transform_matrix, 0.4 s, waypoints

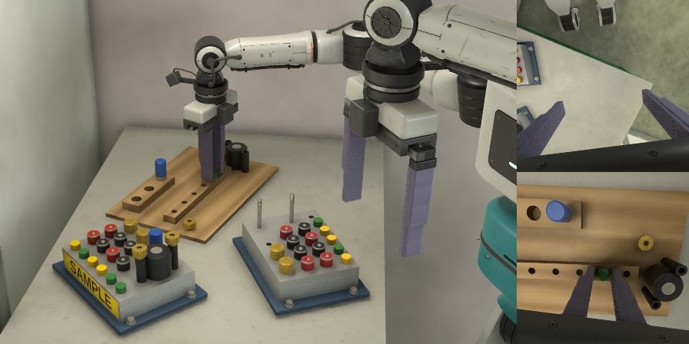R 384 -665 40, 0 0 -100, -83 -56 0, 28. L 437 57 343, 0 0 -100, 0 100 0, 128. Base. Camera 946 826 894, -36 -80 -47, -91 40 1
right matrix: 0.560 -0.828 -0.003 0.384 -0.828 -0.560 -0.004 -0.665 0.002 0.004 -1.000 0.040; gripper: 0.028
left matrix: -1.000 0.000 0.002 0.437 0.000 1.000 0.000 0.057 -0.002 0.000 -1.000 0.343; gripper: 0.128
base: 0.000 0.000 0.000

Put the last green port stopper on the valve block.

right matrix: 0.561 -0.828 -0.002 0.384 -0.828 -0.561 -0.004 -0.665 0.002 0.004 -1.000 0.040; gripper: 0.008
